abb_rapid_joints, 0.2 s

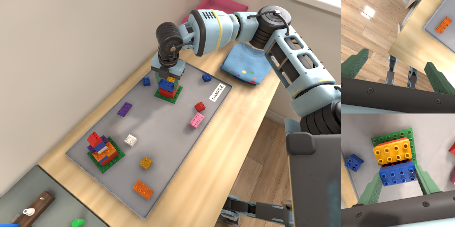R joints 135 67 -104 96 -86 87 -52, 516 -430 866, 0 -1 -100, -98 17 0, 62. L joints 144 36 -83 114 -66 100 -99, 415 133 1024, 0 0 -100, 0 -100 0, 110. Torso joints 329. Base. Camera 415 28 1431, 9 -50 -86, -97 -24 4
T_ROB_R: MoveAbsJ [134.7,67.1,-104.0,96.0,-86.0,87.0,-51.7], vmax, fine, tool0;
T_ROB_R: g_MoveTo 62.4;
T_ROB_L: MoveAbsJ [143.6,36.5,-83.4,114.5,-66.1,99.8,-98.9], vmax, fine, tool0;
T_ROB_L: g_MoveTo 110.0;
Set_torso [329.1];
Set_base [0.0,0.0,0.0];

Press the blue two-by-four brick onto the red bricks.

T_ROB_R: MoveAbsJ [134.5,67.2,-104.0,96.0,-86.1,86.7,-51.8], vmax, fine, tool0;
T_ROB_R: g_MoveTo 52.4;
Set_base [-0.1,-0.1,0.0];
